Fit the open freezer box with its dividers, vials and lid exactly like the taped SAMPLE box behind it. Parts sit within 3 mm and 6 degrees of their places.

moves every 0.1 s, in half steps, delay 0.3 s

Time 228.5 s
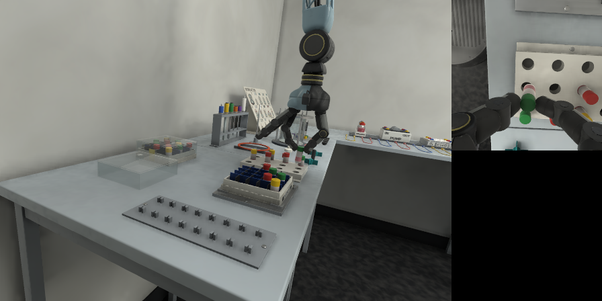C514 R559533431500600499411500545015t500481676i530627655m500520676r470627655e553351434

R414502394
R416502393501500501500
R418500396
R422500401
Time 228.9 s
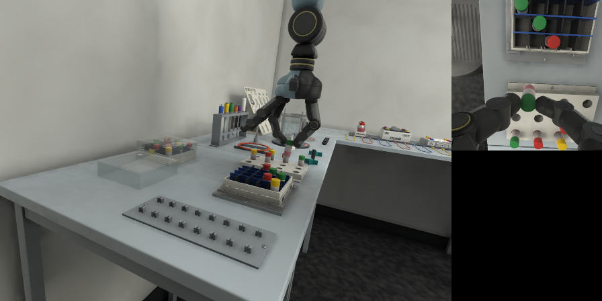C514 R541528410500600500411500545015t500481676i530627655m500520676r470627655e539343411

R426500408
R438502421
R450504438
R470516463
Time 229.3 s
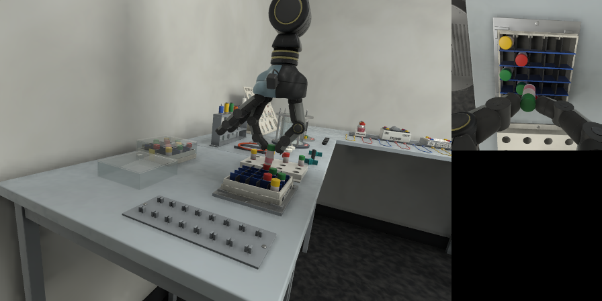C514 R527528392499600500411499546015t500481676i530627655m500520676r470627655e530343394

R487526485
R496520498
R500508500
hold
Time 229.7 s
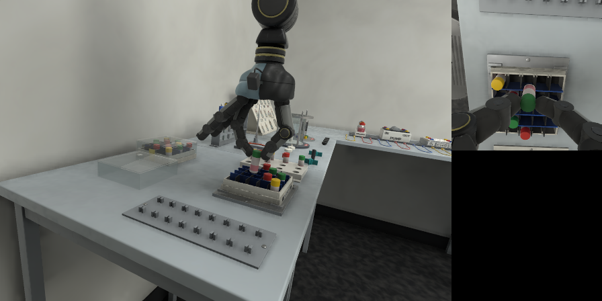C514 R518531381499600500411499546015t500481676i530627655m500520676r470627655e523346379

hold
hold
R500504503496500493500
R498508504492500488500
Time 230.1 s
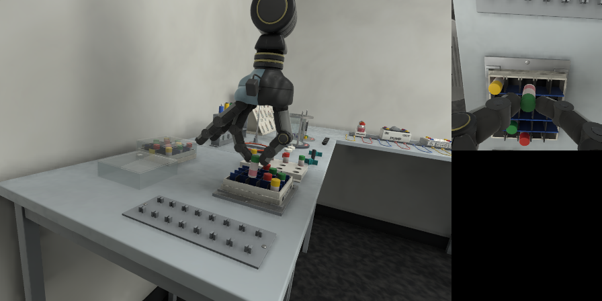C514 R518532380499600500411499545015t500481676i530627655m500520676r470627655e523347380

R498514504
R500516503497500497500
R501524499
R500532500
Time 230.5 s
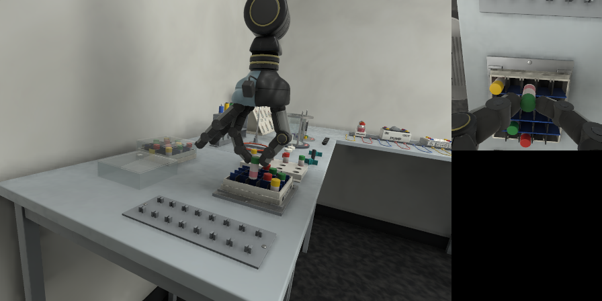C514 R518533381504600497411505545015t500481676i530627655m500520676r470627655e523348382

R501536501
R501532501
R500520500
R500512500500500500500
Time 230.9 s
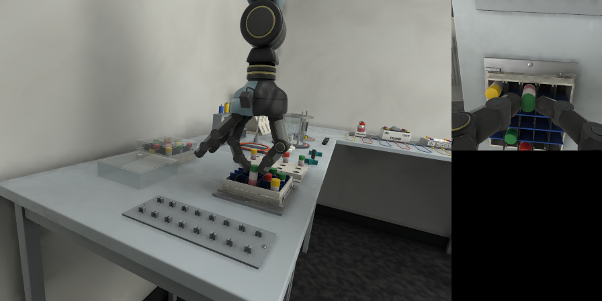C514 R518539381505600497411506545015t500481676i530627655m500520676r470627655e521353383

R500504500
hold
hold
hold
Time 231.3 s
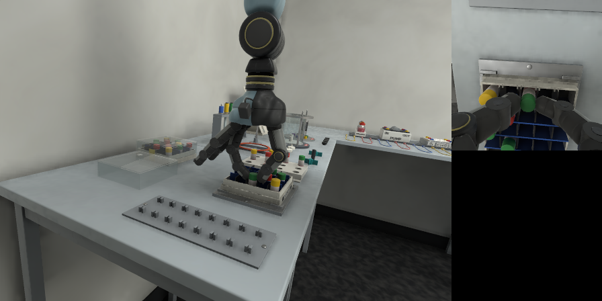C514 R518543381505600496411506545015t500481676i530627655m500520676r470627655e519358384

Rt500497499m500502499
hold
hold
Rt500496500m500503500
Rt500496500m500504501
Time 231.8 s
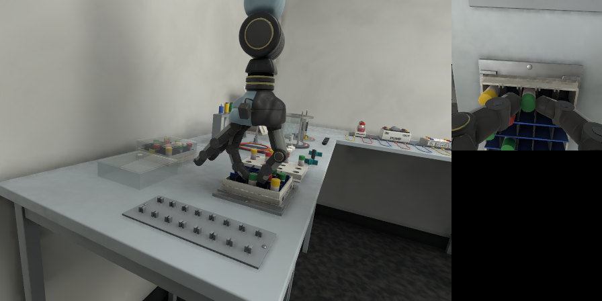C514 R518543381505600496411506545018t500480676i530627655m500521675r470627655e519358384

Rt500497501m500502501
Rm500499501
hold
Rm500499501
